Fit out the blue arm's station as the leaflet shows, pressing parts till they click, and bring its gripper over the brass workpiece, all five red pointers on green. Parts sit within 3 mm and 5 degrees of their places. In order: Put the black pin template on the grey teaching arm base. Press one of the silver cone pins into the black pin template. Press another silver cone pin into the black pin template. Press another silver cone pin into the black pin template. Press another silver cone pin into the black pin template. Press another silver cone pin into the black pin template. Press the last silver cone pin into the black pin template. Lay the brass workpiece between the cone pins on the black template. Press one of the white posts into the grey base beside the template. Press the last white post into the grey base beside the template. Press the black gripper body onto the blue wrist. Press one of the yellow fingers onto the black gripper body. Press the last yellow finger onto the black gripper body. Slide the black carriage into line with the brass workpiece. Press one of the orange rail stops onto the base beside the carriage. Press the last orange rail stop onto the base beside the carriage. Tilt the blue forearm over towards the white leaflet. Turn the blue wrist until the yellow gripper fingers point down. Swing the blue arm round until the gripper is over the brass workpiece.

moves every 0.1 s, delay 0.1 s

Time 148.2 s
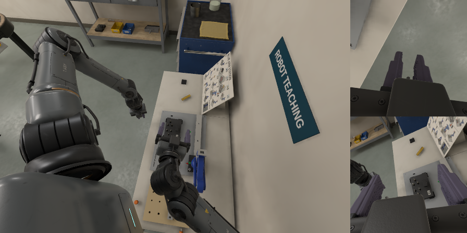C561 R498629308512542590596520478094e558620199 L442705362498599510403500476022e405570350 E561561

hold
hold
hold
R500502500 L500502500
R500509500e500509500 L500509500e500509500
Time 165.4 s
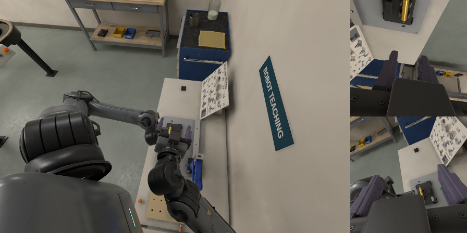C561 R498619308512542590596520478094e553624199 L480691331507585552401500515036e401618327 E561561

L519532463493501501500
L520533465493501501500
L520534468492501501500
L519535469492501501500
L518538471492501501500
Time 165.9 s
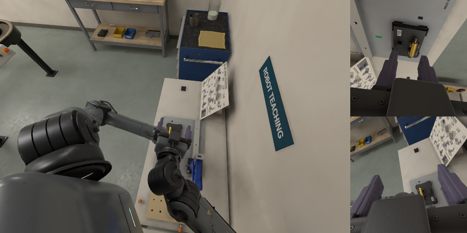C561 R498619308512542590596520478094e553624199 L491709312506592539401500516036e416629325 E561561

L516540475492500501500
L511541482493500501500
R500500500 L507538487494501501500
L504523494496501500500
hold
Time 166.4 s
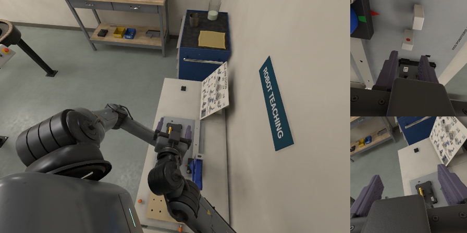C561 R498619308512542590596520478094e553624199 L498731300504596527402499517036e431634324 E561561

hold
hold
L501515503499501500500
L501529507499503500500
L502528508
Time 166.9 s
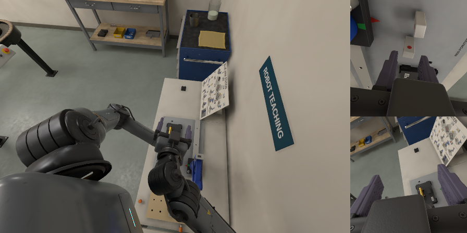C561 R498619308512542590596520478094e553624199 L499736300504597525402500518036e433634324 E561561

L501519506
L500510503500500499500
L500503501
hold
hold
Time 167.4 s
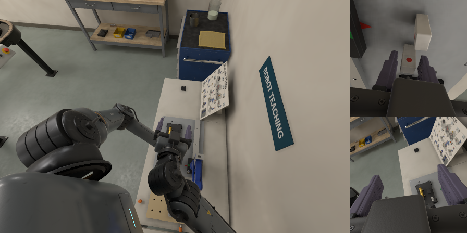C561 R498619308512542590596520478094e553624199 L499745302506597525402501520036e437635324 E561561

hold
hold
L500500500500500500464
hold
hold
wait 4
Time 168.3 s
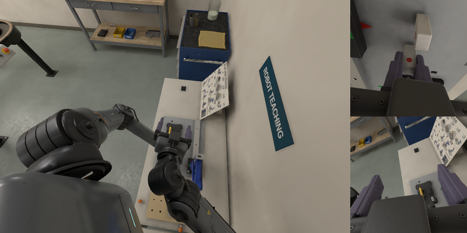C561 R498619308512542590596520478094e553624199 L499745302506597525402501520021e437635324 E561561

hold
L500495500
L500486500
L496477508
L490472523
L485475536500499501500
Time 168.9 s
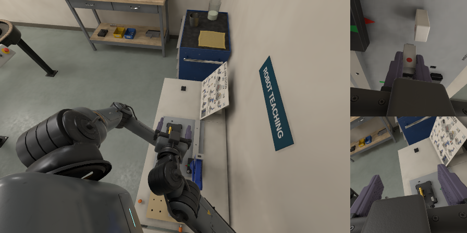C561 R498619308512542590596520478094e553624199 L499739303506597525402501520021e434633326 E561561

L482482544500498501500
L482489547
L482492549500499500500
L482494550
L483497551500499500500
